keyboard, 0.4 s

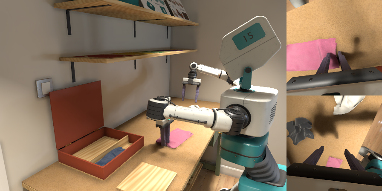R 350 426 1519, -12 97 -21, 87 0 -50, 89. L 130 577 1128, 4 100 4, -61 6 -79, 34. Base. Camera 596, 0 25 97, 100 1 0

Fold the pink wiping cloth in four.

L> d1 f5
